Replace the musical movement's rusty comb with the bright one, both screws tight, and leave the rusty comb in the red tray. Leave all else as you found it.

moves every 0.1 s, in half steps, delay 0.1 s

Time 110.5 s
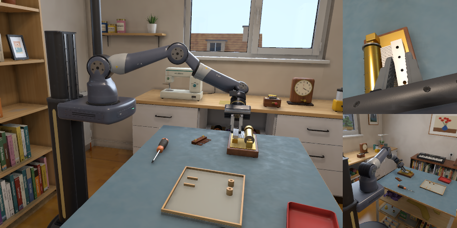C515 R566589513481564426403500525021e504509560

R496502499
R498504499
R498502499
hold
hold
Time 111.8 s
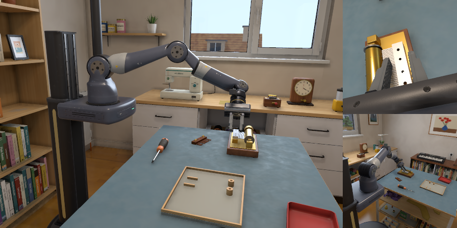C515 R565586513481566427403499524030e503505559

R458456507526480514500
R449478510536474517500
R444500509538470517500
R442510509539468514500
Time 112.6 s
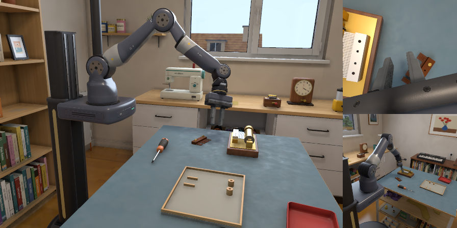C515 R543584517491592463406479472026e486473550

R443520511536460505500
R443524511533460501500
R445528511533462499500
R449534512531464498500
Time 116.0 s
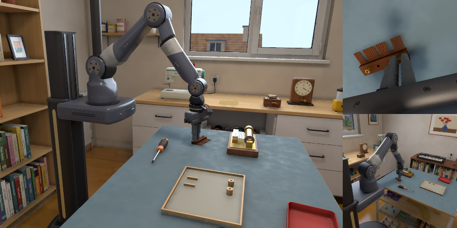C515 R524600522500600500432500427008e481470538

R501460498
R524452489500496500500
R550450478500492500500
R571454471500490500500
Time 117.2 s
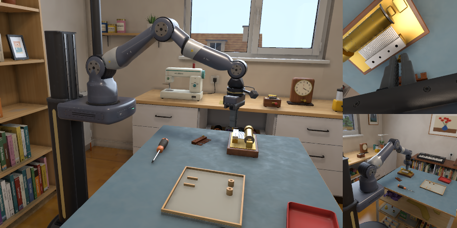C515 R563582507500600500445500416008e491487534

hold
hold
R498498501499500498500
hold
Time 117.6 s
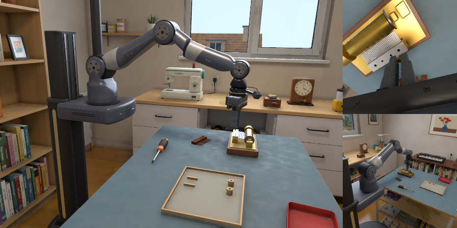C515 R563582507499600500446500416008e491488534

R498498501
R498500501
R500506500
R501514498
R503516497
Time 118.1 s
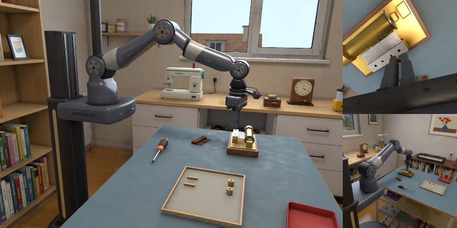C515 R564583507500600500446500416008e492489534

R503514497
R500514500
R497512503
R495508503
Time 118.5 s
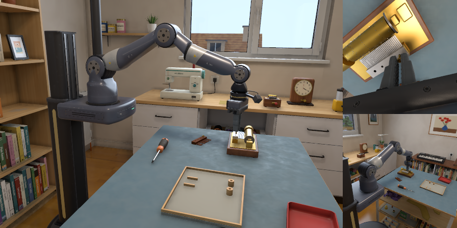C515 R564587506500600500446500416008e493491534

R496504501
hold
hold
hold
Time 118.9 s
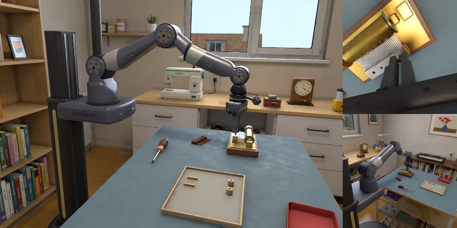C515 R564588507500600500446500416008e493491534

R498504501
R498508501
R498510501
R499510498500508500500
R498506499500546500500
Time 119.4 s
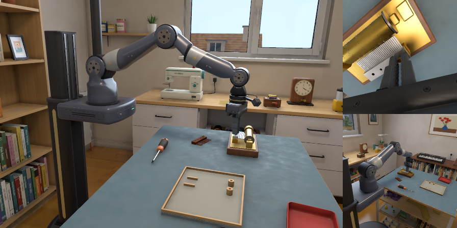C515 R564590507500600500445500416008e493493533

R498502499500588500500
R498500499500606500500
R498500499500610500500
R498500499500610500500
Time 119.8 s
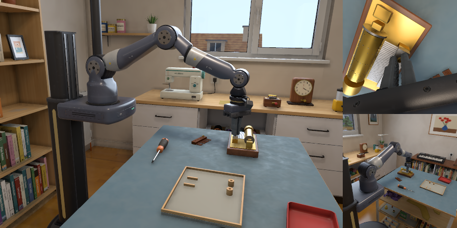C515 R564590507500600500406500466008e493493533

R498500499502610499500
R498500499502610499500
R498500499500610500500
R498500499501610502500
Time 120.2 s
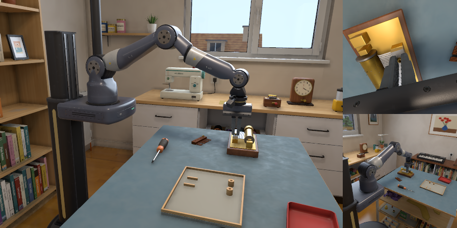C515 R564590507501600500412500547008e493492533

R498500499502610501500
R498500499502612499500
R498500499500610500500
R498500499501610502500
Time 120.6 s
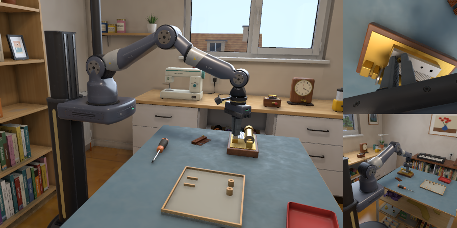C515 R564590507501600500476500597008e493493534

R498500499502610499500
R498500499502610499500
R498500501502610499500
R498500501500610500500
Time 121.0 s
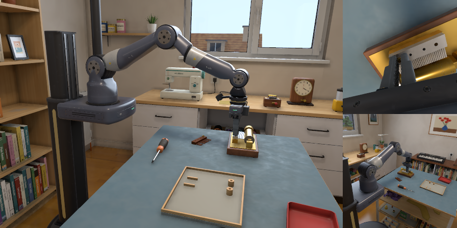C515 R564590507500600500556500583008e493493533

R498500501501610502500
R498500501502612499500
R498500501502610499500
R498500501502610499500
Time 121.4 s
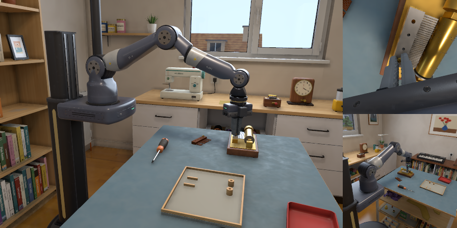C515 R564590507500600499599500514008e493493534

R498500501502610499500
R498500501502610499500
R498500501500610500500
R498500501500610500500
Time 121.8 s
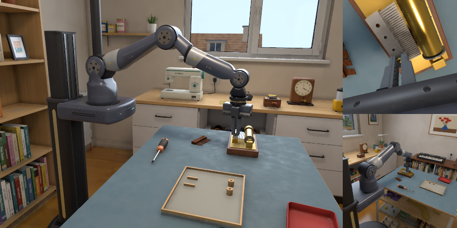C515 R564590507500600500577500436008e493493534

R498500501502610499500
R498500499502612499500
R498500499502596499510
R498500499500518500506
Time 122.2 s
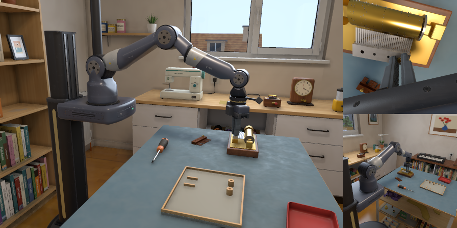C515 R564590507500600500506500400008e493493533

R500498500500436500500
R500498500500396500500
R498496501500388500500
R498496501498390499500
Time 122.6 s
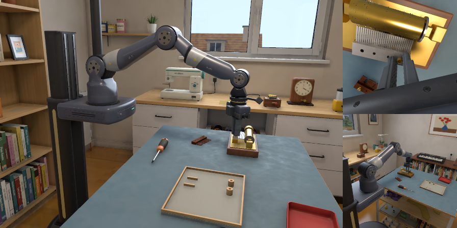C515 R564591507499600500549501413014e494493533

R498496501498390499500
R498496501500388500500
R498496501500390500500
R498498499500390500500
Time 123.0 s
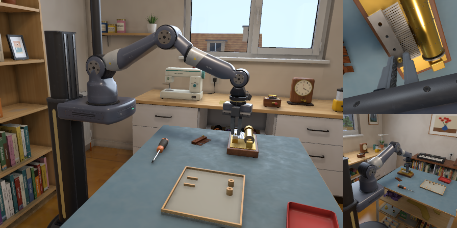C515 R564590507500600500598500479014e493493534

R498498501500390500500
R498498501499390498500
R498498501499390498500
R498498499498390501500
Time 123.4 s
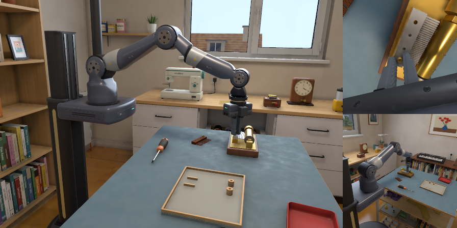C515 R564590507500600500581500558014e493492533

R498498499498392501500
R498498501499390498500
R498498501499390498500
R498498501498390501500
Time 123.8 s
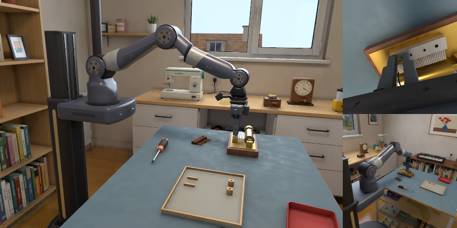C515 R564590507500600500512500599014e493492533

R498498501498388501500
R498498501500390500500
R498498499499390498500
R498500499499388498500
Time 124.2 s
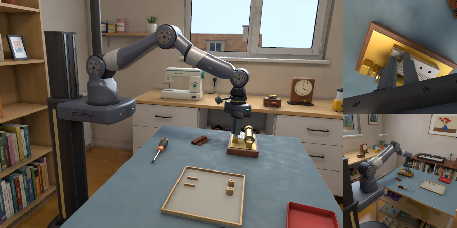C515 R564590507500600500435500576014e493492533

R498500501498390501500
R498500501498392501500
R498500501499406498486
R498500501500482500500
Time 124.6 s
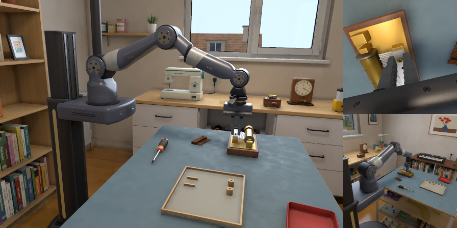C515 R564590507500600500400500504013e493493533

R498498501500564500500
R498498501500604500500
R498498501502612499500
R498498501502610499500
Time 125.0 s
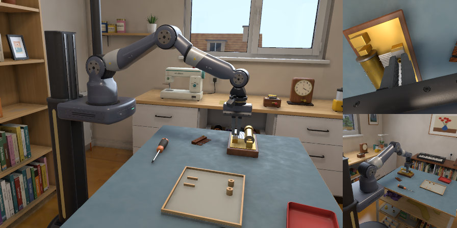C515 R564590507500600500412500547008e493493533

R498498501502610499500
R498498501500610500500
R498498499501610502500
R498498499502610501500
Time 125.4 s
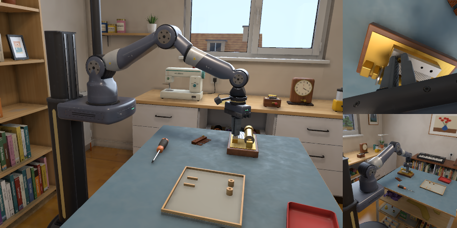C515 R564590507500600499476501597008e493493534

R498498499502610499500
R498498499502612499500
R498498499500610500500
R498498499500612500500
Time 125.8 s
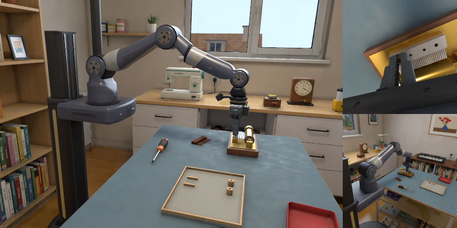C515 R564590507500600500556500583008e493493534

R498498499500610500500
R498498499502610499500
R498498499502610499500
R498498499500610500500
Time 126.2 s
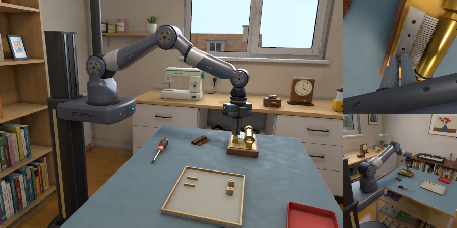C515 R564590507500600500599500514008e493493533

R498498499500610500500
R498498499500610500500
R498498499500610500500
R498498499501610502500
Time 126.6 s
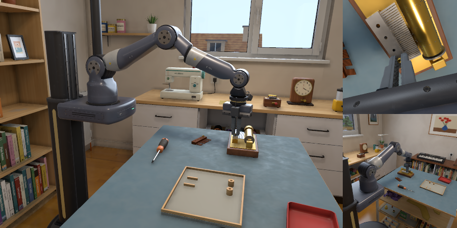C515 R564590507500600500577500436008e493493534

R498498499502610501500
R498498499502612499500
R498498499500604500500
R498498499500564500500
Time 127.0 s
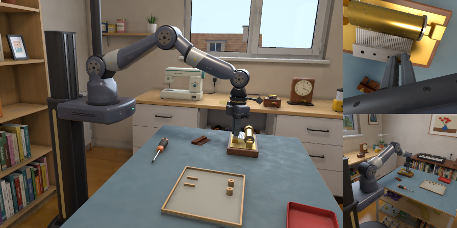C515 R564590507500600501504501400008e493493533

R498498499500522500500
hold
hold
R498498499498452501510
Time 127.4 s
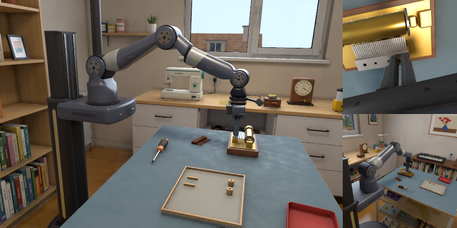C515 R564590507500600501485501401008e493493533

R498498499498406501506
R498498501500390500500
R499498502500390500500
R498498501499390498500
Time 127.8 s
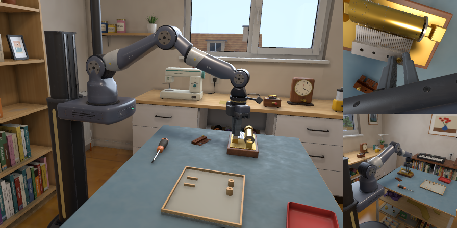C515 R564590506499600500549500413014e494493533

R498496501499390498500
R498496501500390500500
R498498501498390501500
R498500501498390499500
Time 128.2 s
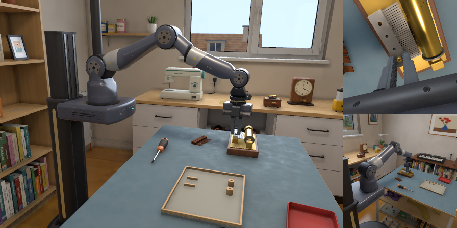C515 R564590507499600500597501478014e493493534

R498498501499388498500
R498498499500390500500
R498498499500390500500
R498498501498390501500
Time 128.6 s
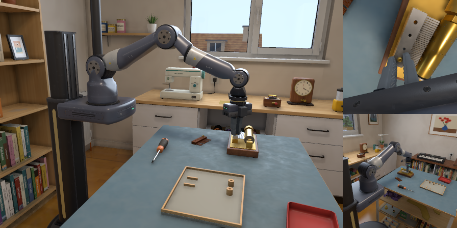C515 R564590506500600500582500558014e493493533

R498498501498390501500
R498498501500390500500
R498498501500390500500
R498498501499388498500
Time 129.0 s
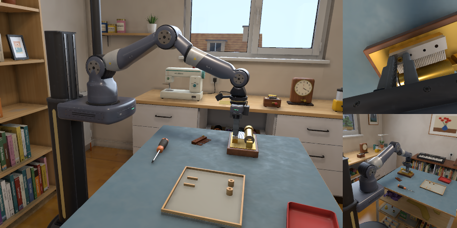C515 R564590507500600500513500599014e493493533

R498498501499388498500
R498498499498392501500
R498498499498390501500
R498500501499388498500
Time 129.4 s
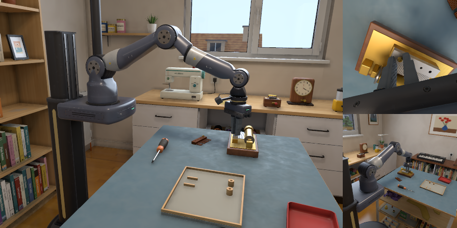C515 R564590507500600500434500576014e493493533

R498500501499390498500
R498498501498390501500
R498498501498390501500
R498500501500390500500
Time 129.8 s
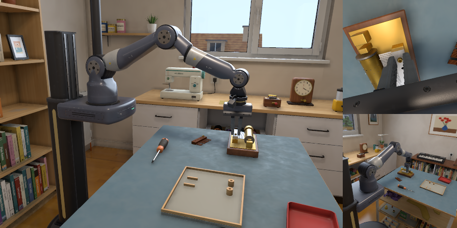C515 R564590507500600500400500502014e493493533

R498500499499406498486
R498500499499484498500
R498498501500566500500
R498498501501602502500
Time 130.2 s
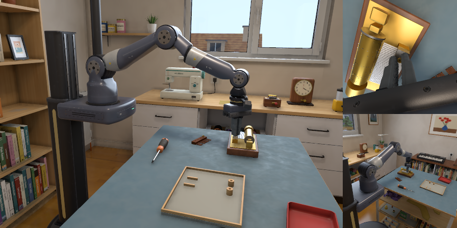C515 R564590507500600500405500467008e493493533

R498498501502610499500
R498498501502610499500
R498498501502610499500
R498498501500610500500
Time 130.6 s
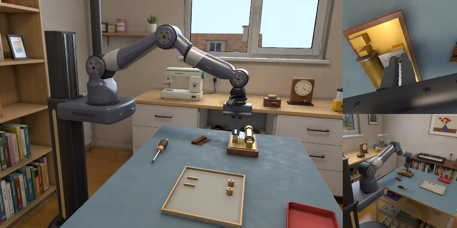C515 R564590507500600500412500547008e493492533

R498498501501610502500
R498498501502610499500
R500498500502610499500
R500498500502610499500
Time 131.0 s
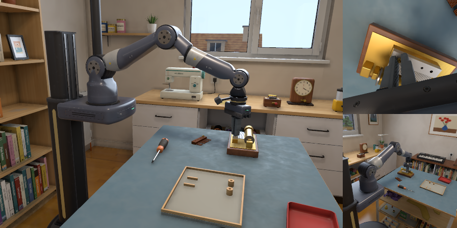C515 R564590507500600500476500597008e493493534

R500498500502610499500
R499498498502612499500
R499498498502612499500
R499498498500610500500
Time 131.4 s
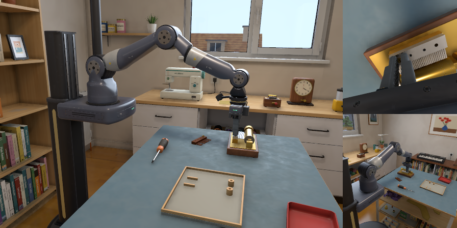C515 R564590507500600500556500583008e493493533

R499498498500610500500
R499498498500610500500
R498498499500608500500
R498498499500610500500
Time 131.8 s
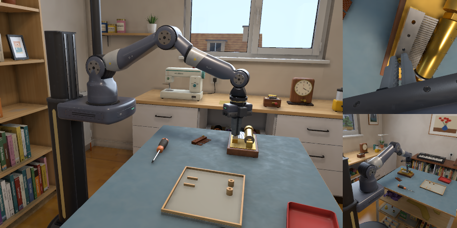C515 R564590507499600500599501514008e494493534

R498498499500610500500
R498498499500612500500
R498498499500610500500
R498498499500610500500
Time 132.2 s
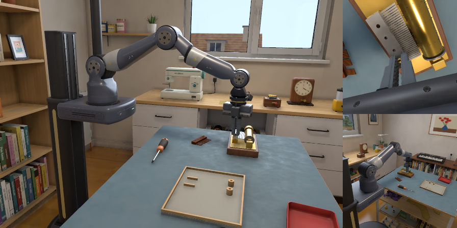C515 R564590507499600500577500436008e494493534

R498498499502610499500
R498498499502612499500
R496498499500596500510
R496498499500518500506
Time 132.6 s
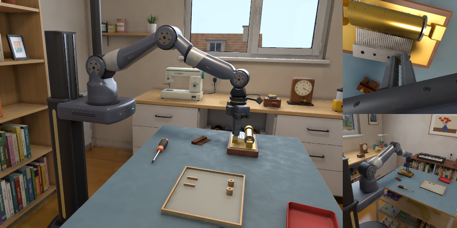C515 R564591507500600500505500400008e493493533

R498498501500434500500
R500498500498396501500
R498498501498390501500
R498496501500388500500
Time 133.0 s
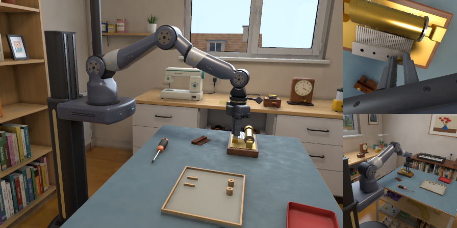C515 R564590507500600500549500413014e494493533

R498496501500390500500
R498498501499390498500
R498498501499390498500
R498498499500390500500
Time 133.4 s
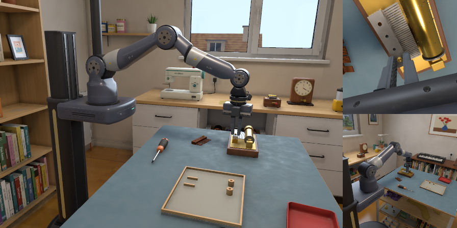C515 R564590507500600500598500478014e493493534

R498498499498390501500
R498500501498390499500
R498498501500390500500
R498498501500390500500
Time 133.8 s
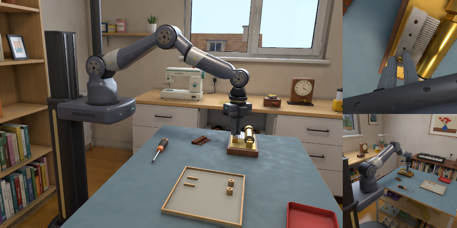C515 R564590507500600499582500558014e493493534

R498498501500390500500
R498498501500390500500
R498498501499390498500
R498498499498390499500
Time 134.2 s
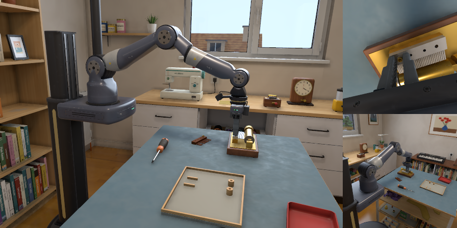C515 R564590507500600500512500599014e493493533

R498498499498390499500
R498498501500390500500
R498498501500390500500
R498498501498388499500
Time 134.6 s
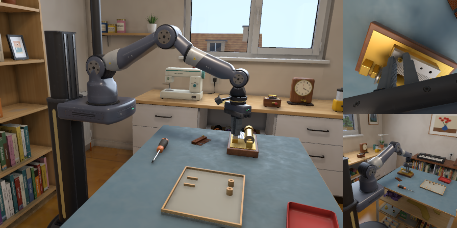C515 R564590507500600500434500575014e493493533

R498500501498390499500
R498498501498390501500
R498500501500390500500
R498500501500390500500
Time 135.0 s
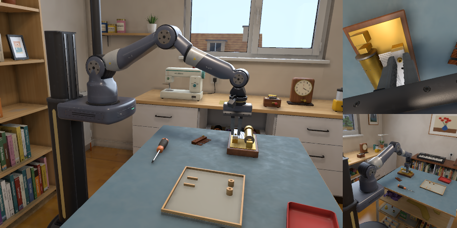C515 R564590507500600500400500502014e493493533

R498500499499398498500
R498498501499436498500
R498498501500478500500
hold
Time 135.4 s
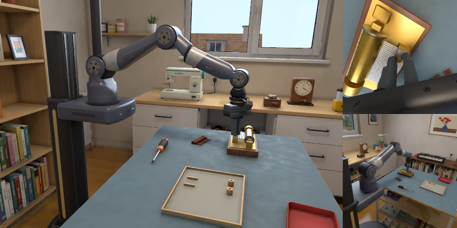C515 R564590507500600501416500446014e493493533

hold
R498498499500546500486
R498498499500592500500
R498498501500608500500
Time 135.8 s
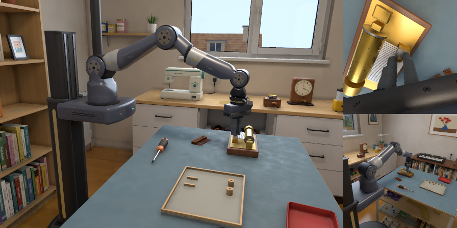C515 R564590507500600500406500466009e493493533

R498498501500612500500
R498498501502612499500
R498498501502610499500
R498498501500610500500
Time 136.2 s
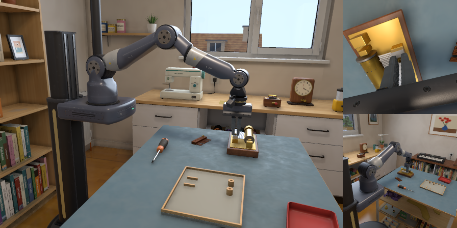C515 R564590507500600500412500548008e493492533

R498498501501610502500
R498498501502610499500
R498498499502610499500
R498498499502610499500
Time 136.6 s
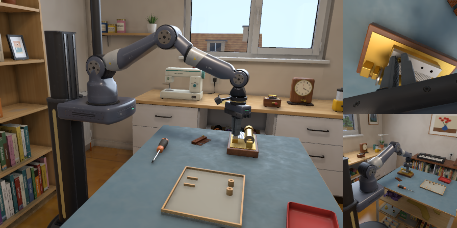C515 R564590507500600499476501597008e493493534

R498498499502612499500
R498498499502610499500
R498498499502610499500
R498498499502610499500
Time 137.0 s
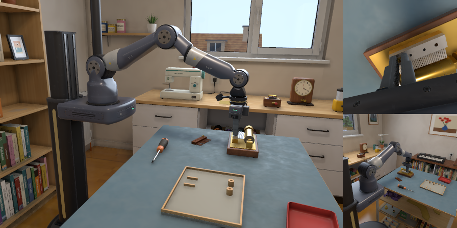C515 R564590507500600500556500583008e493493534

R498498499500610500500
R498498499501612502500
R498498499502610501500
R498498499502610499500
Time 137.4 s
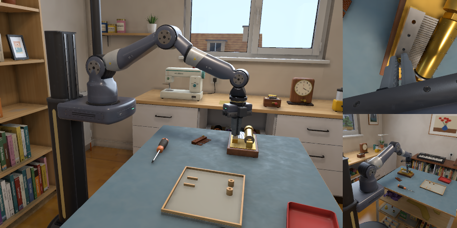C515 R564590507499600500599501514008e493493533

R498498499500610500500
R498498499500612500500
R498498499500610500500
R498498499500610500500
